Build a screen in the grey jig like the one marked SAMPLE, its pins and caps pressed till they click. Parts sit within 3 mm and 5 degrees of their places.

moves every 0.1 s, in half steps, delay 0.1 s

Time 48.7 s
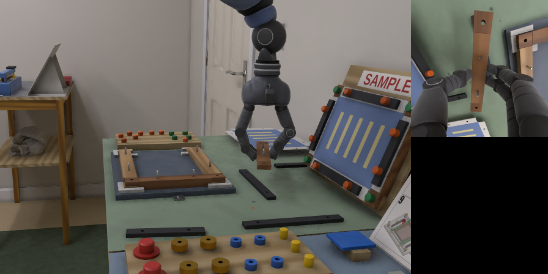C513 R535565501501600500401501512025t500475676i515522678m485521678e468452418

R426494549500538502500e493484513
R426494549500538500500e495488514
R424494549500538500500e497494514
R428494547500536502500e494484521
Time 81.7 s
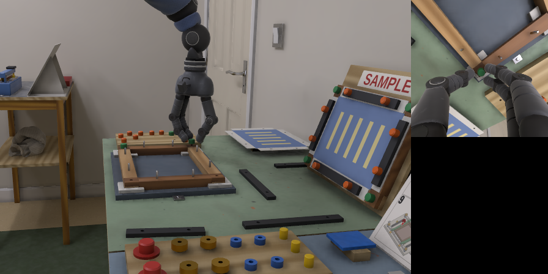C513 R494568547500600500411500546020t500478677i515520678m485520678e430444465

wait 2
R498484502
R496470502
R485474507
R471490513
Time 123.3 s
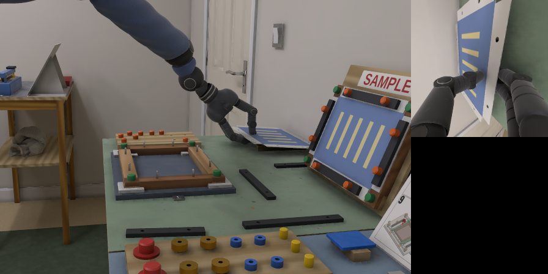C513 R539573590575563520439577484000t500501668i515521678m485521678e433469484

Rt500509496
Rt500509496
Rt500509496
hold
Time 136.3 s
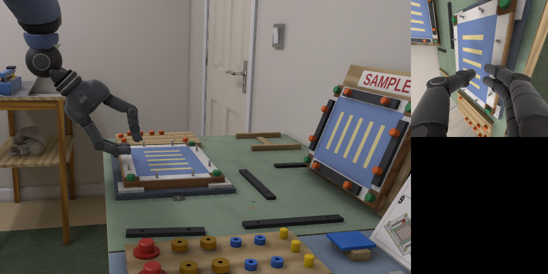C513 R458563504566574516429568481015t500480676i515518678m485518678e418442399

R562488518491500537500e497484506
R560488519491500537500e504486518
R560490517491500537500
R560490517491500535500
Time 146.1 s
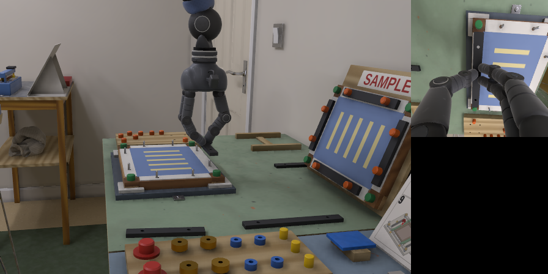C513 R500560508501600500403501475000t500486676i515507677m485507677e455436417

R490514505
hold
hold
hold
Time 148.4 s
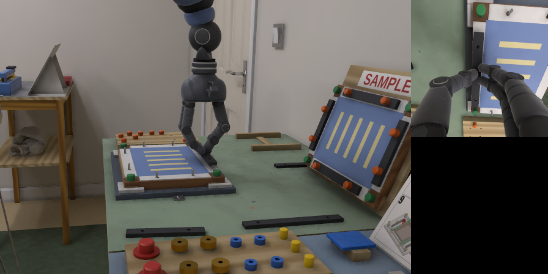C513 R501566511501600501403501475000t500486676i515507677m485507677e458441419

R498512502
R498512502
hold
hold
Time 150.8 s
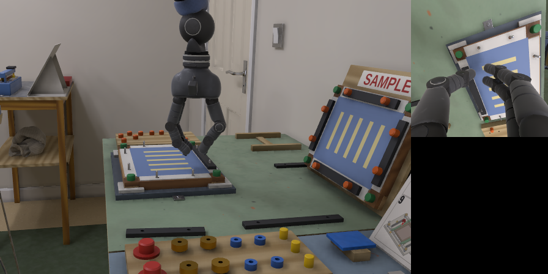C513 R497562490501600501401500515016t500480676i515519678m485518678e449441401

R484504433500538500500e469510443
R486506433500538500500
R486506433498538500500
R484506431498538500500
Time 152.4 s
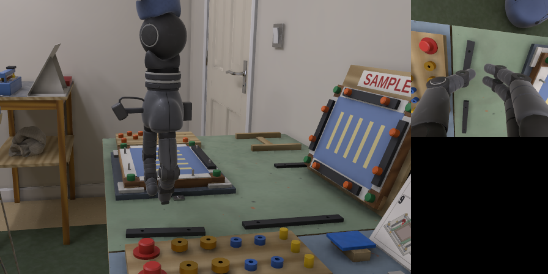C513 R485567430500600501474499597016t500480676i515519678m485518678e415454354

R491514465498520500500
R496510482
R497504494498504500500
hold
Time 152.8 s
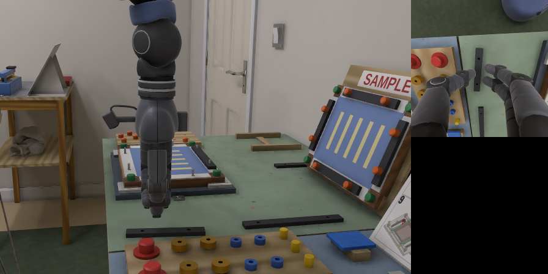C513 R484569423500600500486500599016t500480676i515519678m485518678e410458350

hold
hold
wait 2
R498524502
R500546502
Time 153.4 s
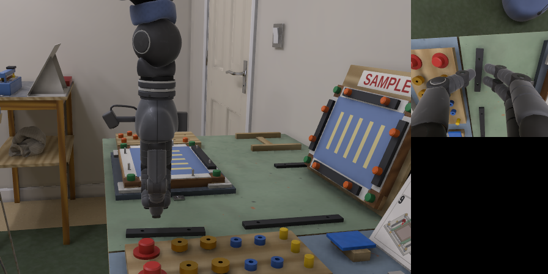C513 R483569423500600500486500599016t500480676i515519678m485518678e410458350

R500548502
R500532502e502510498
R496516502e498506496
Re498502498
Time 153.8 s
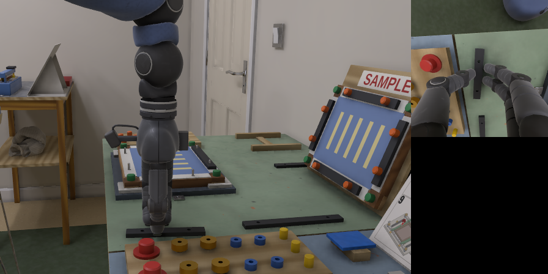C513 R484578423499600500486500599016t500480676i515519678m485518678e412461350

hold
hold
Rt500504500i500496500m500496500
Ri500495500
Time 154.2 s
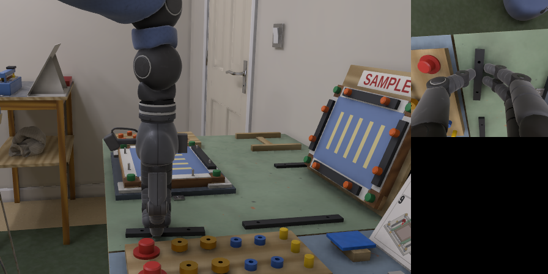C513 R484578423500600500486500599015t500480676i515518678m485518678e412461350

Rt500504500m500495500
Rt500501500i500499500m500499500
Rt500504498i500497498m500497498
Rt500505498
Rt500505498i500496499m500496499
hold
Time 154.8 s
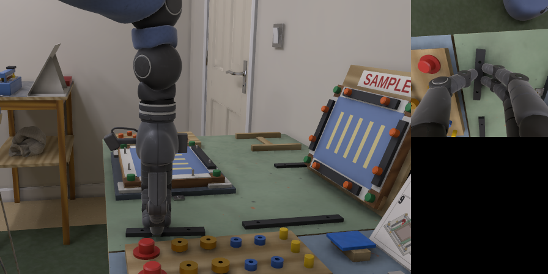C513 R484578423500600500486500599006t500485676i515514677m485513677e412461350

Rt500503499i500497500
Rt500503499i500497499m500497499
Rt500503499i500497499m500497499
R498498502t500504499i500496499m500496499
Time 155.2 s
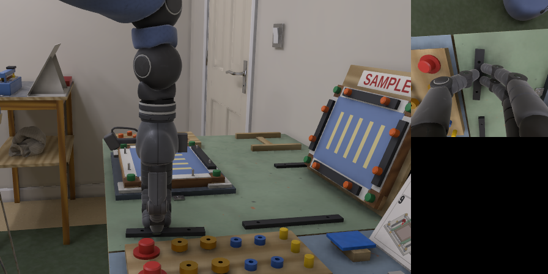C513 R484578423500600500486500599001t500488675i515512677m485511677e412461350

R498478504500498500500t500505499i500496499m500496499
R499454514t500505498
R498442540500498500500t500506497i500496498m500496498
R496448569500496500500i500495498m500495498e527462530
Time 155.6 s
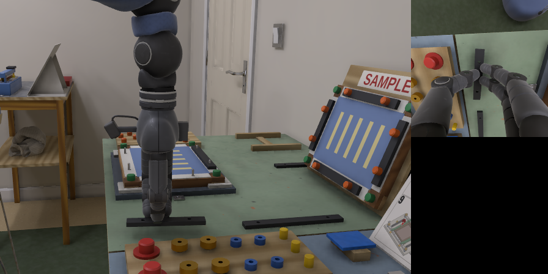C513 R484572425500600500485500599000t500489675i515511677m485510677e412459350

R496466591500494500500t500507497e544464544
R495480601500494500500i500494497m500494497e553468553
R495490603500494500500e556452565
R493490603500494500500t500508496e555450569
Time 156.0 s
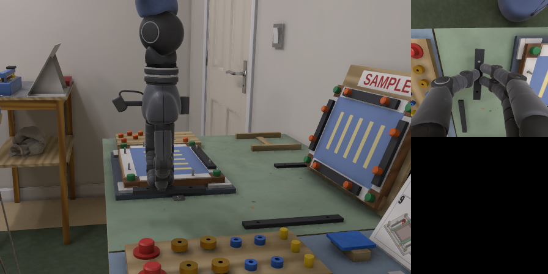C513 R483565444500600500482500598000t500489675i515510677m485510677e421452359

R493488603500494500500e554468567
R493492601502494500500t500508496e550482564
R495492601502494500500e550484566
R497494597e548488564
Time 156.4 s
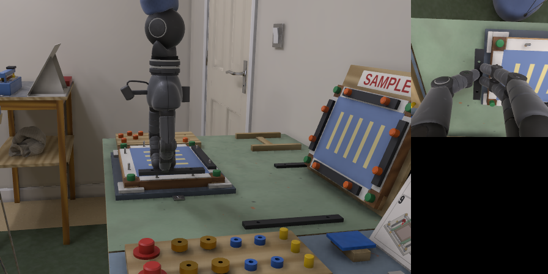C513 R482563466500600499477501597000t500489675i515510677m485510677e433443375

R495502579502496500500e539494553
R495508555
R497506528
hold
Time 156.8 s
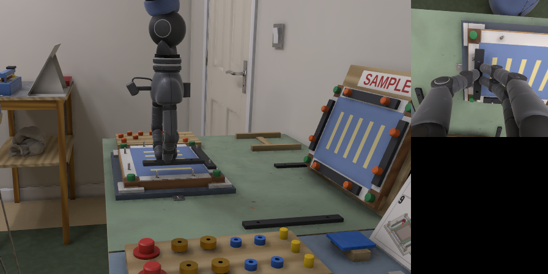C513 R482563481500600499475501597000t500489675i515510677m485510677e441441387

R498500502
hold
hold
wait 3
R502502482500498500500
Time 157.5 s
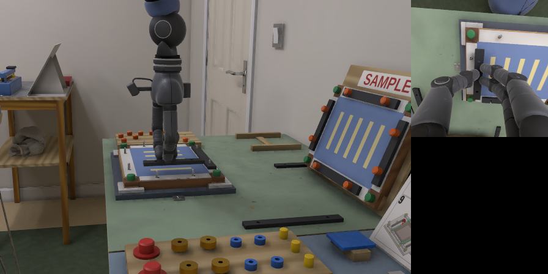C513 R482563481500600500475500597000t500489675i515510677m485510677e442442388

R505502465
R504504474502500500500
R499506492
R498506502
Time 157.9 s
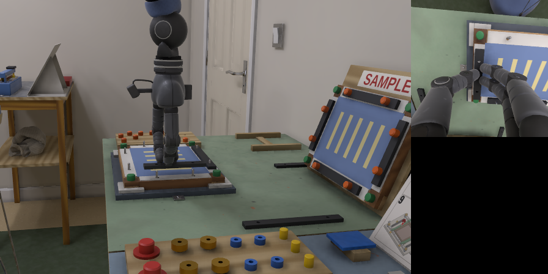C513 R483564476500600501474499597000t500489675i515510677m485510677e439443383

R498504502
R498506502
R498506500
R498506502
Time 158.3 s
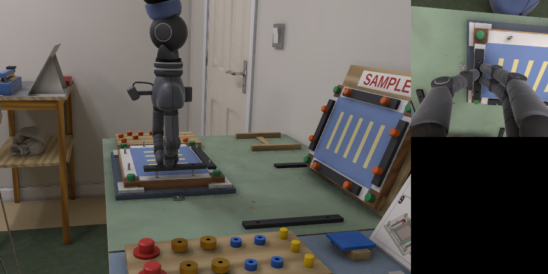C513 R483565476500600501474499597000t500489675i515510677m485510677e440444383

R498506502
hold
hold
hold
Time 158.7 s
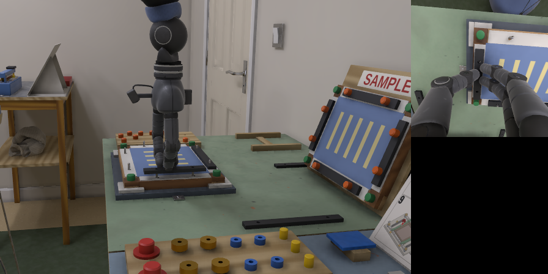C513 R483566476500600501474499597000t500489675i515510677m485510677e440445383

R498506502
R498512502
R498514502
R498512502
hold
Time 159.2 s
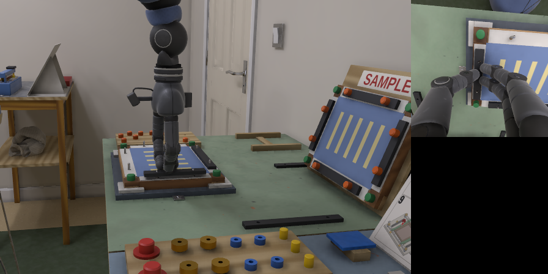C513 R483568476500600501474499597000t500489675i515510677m485510677e441446383

hold
hold
Rt500507497i500495498m500495498
Rt500501499i500501500m500500499
Rt500494501i500506501m500506501
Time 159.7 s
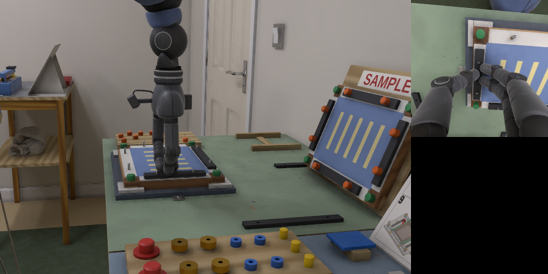C513 R483569476500600501474499597000t500489675i515510677m485510677e441446384

Rt500492502i500508502m500508502
Rt500492502m500507502
Rt500496501
Ri500501500
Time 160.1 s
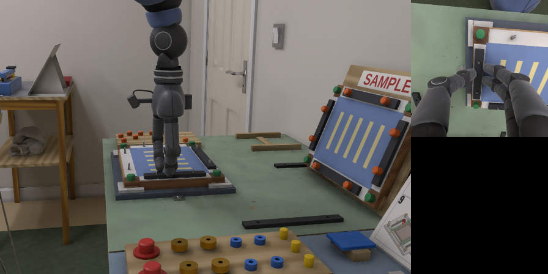C513 R483569476500600501474499597014t500481677i515517678m485517678e441446384

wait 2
R511482493e492486499
R530468481
R557474465
R580494451
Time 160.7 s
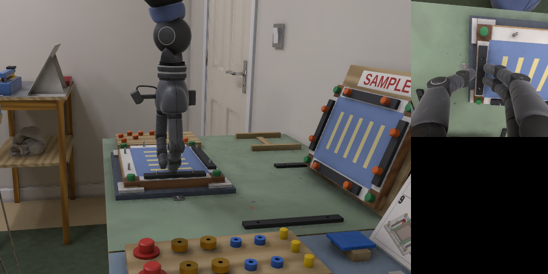C513 R486565474500600501474499597015t500480677i515518678m485518678e439444383

R591506443498502500500e504506502
R593506441e509502509
R593504441e511504511
R593504441e513508513
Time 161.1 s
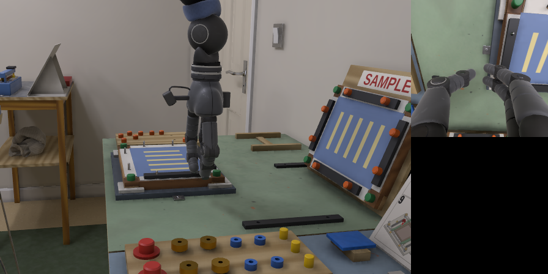C513 R505565462499600501475499597015t500480677i515518678m485518678e440445383

R593506441e516510517
R591506443e520510522
R589506444498502498500e525514528
R587506444e527514532
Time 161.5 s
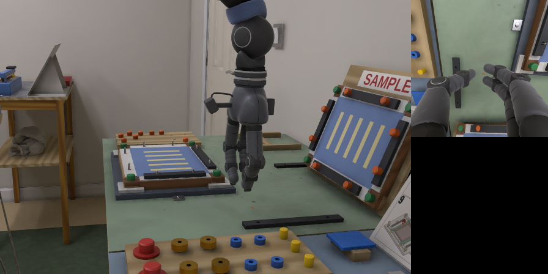C513 R525566449499600501475499597015t500480677i515518678m485518678e443447386

R570512455e525514530
R551516469
R525512486
hold
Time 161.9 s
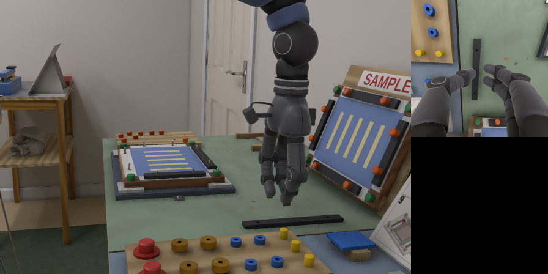C513 R541569439499600501476499597015t500480677i515518678m485518678e448450392

R498500502
hold
hold
hold
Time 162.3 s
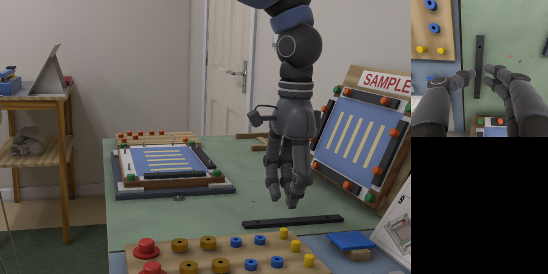C513 R542569438500600500476500597015t500480677i515518678m485518678e448450393

hold
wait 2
R498522502
R498544502
R498548500
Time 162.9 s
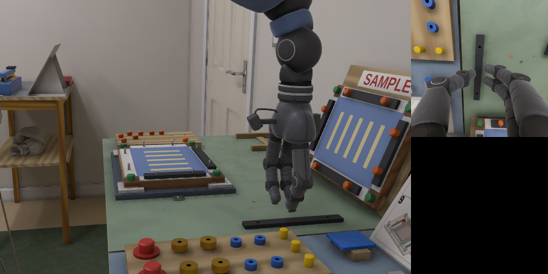C513 R542572438500600500476500597015t500480677i515518678m485518678e448451393

R500532502
R498514502
hold
hold
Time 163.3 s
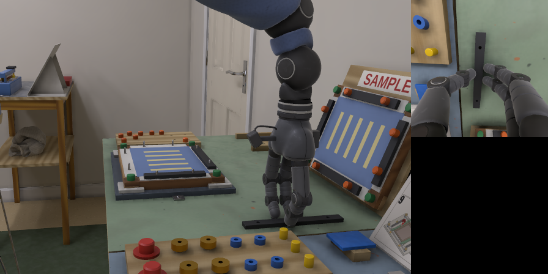C513 R542578438500600500476500597015t500481677i515518678m485518678e450455393

hold
Rt500504500i500496500m500495500
Rt500505500i500495500
Rt500499500i500495500m500494500
Rt500502499i500498499m500498499
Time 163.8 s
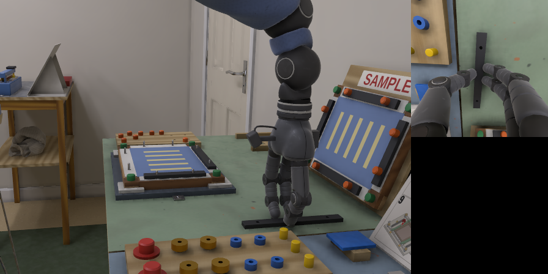C513 R542578438500600500476500597011t500482677i515516678m485516679e450455392

Rt500506497i500497498m500496498
Rm500498498
Rt500506498m500497499
Ri500498499m500497499
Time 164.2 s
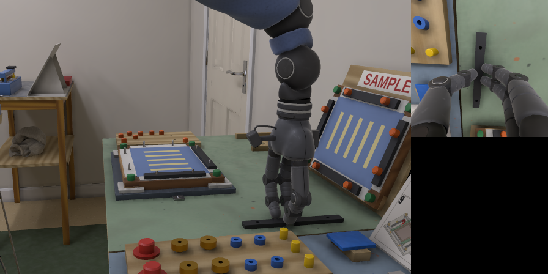C513 R542578438500600500476500597006t500485675i515513677m485513678e450455392

hold
Rt500502500i500498500
Ri500498500m500497499
R498500502t500502500i500497500m500496499
Rt500503499i500497499
Rt500504499i500497499m500497499
Rt500505498i500497499m500496499
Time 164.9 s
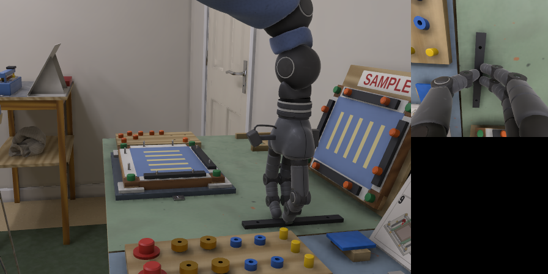C513 R542578438500600500476500597000t500489675i515511677m485510677e450455392

Ri500496498m500496498
R498498502500498500500t500506497m500495498
R494476503t500507497i500495498
R487450509500494500500t500508496m500494497
R464440523500482500500e481456494
R441446538500472500500
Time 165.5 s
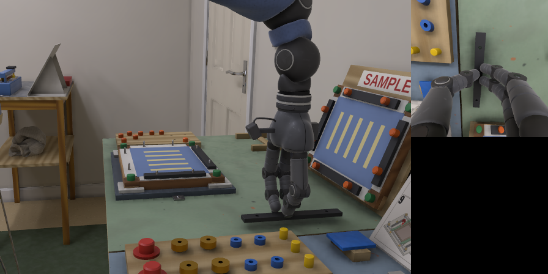C513 R541573439500600500474500597000t500489675i515510677m485510677e448452392

R428466547498466500500
R426484549498464500500
R424492551500462502500
R422492549500462502500e483478490
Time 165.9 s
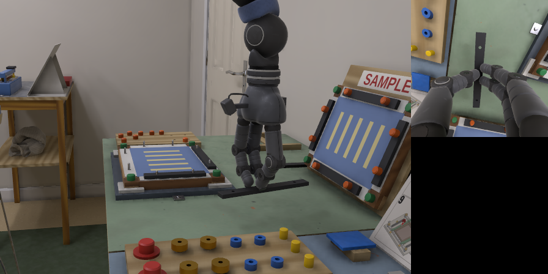C513 R527565448501600499452501588000t500489675i515511677m485510677e443444388

R422492549500462502500e485478493
R422492551500464502500e488482495
R424492551502464502500e490484497
R424492551502462502500e492484499
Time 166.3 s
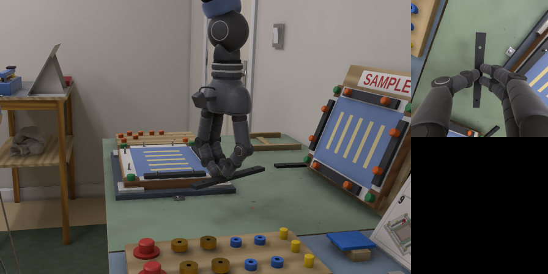C513 R511563458501600499429501571000t500489675i515511677m485510677e440440386

R422492549500462502500e494484503
R424492549500464502500e494484505
R424494549500464502500e497486506
R424494551500462502500e499486508
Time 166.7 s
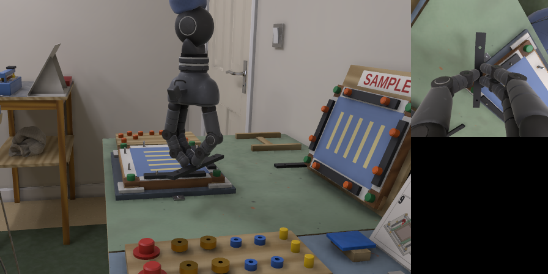C513 R495561469501600499413501549000t500489675i515511677m485510677e438435386

R424492551500462502500e501486510
R424492551500462502500e501482514
R422492551500462502500e503484516
R424494549500464502500e504484518
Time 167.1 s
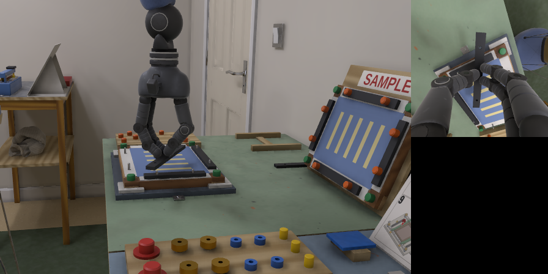C513 R479560479501600499402501522000t500489675i515511677m485510677e438432389

R422494549502464502500e504482522
R424494549500464502500
R424498551500462502500
R432506546500466502500
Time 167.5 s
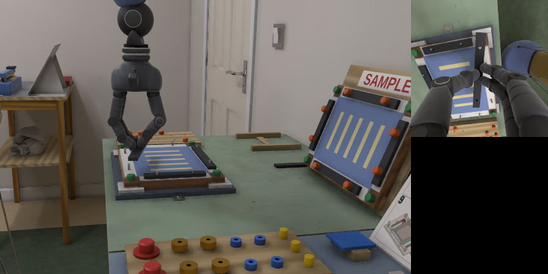C513 R462558490501600499400501495000t500489675i515511677m485510677e439427395

R447520535502474502500
R466532521502484502500e516512519
R483526512e511510511
hold
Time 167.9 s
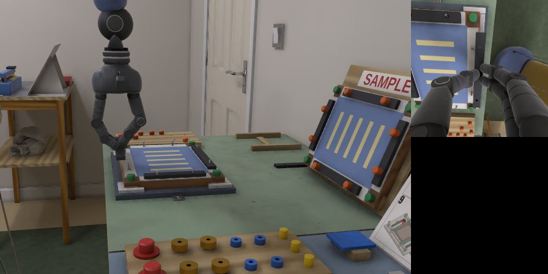C513 R451562497501600500403500475000t500489675i515511677m485510677e443427402

R498500500500500500500
hold
hold
hold
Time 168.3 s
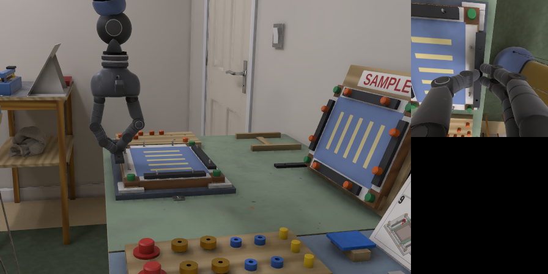C513 R451563497500600500403500474000t500489675i515511677m485510677e444428402

hold
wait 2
R519504508500500502500
R535508515502502502500
R529510513
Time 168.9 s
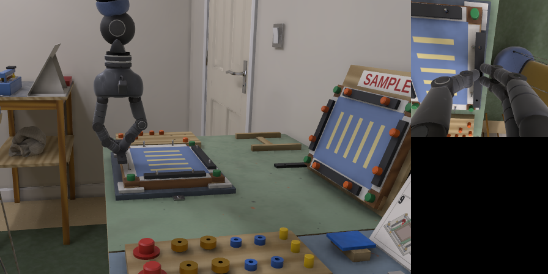C513 R453564498499600500403499474000t500489675i515511677m485510677e444428403

R509506505
R498504502
R496506502
R498508502
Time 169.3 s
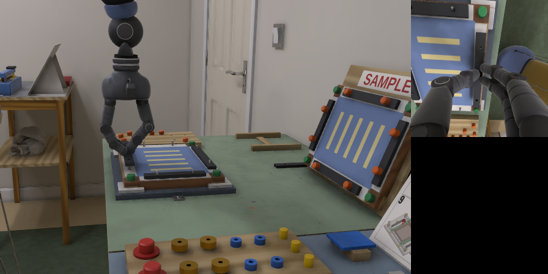C513 R456565499499600501403500475000t500489675i515511677m485510677e446430403

R498508502
R498506502
R498506500
hold
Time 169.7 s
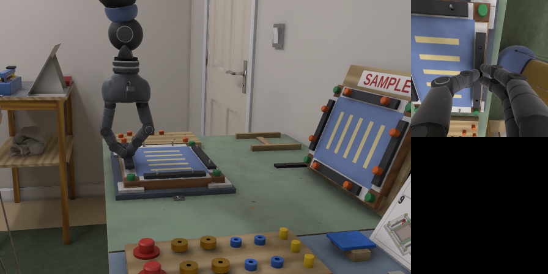C513 R456566499499600501403500475000t500489675i515511677m485511677e446431403

R498502502
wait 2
R498506502
R498510502
R498512502
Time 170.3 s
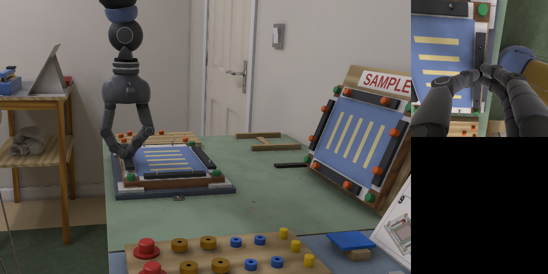C513 R456567499499600501403500475000t500489675i515511677m485511677e447432404

R498512502
hold
hold
Rt500507497m500494498
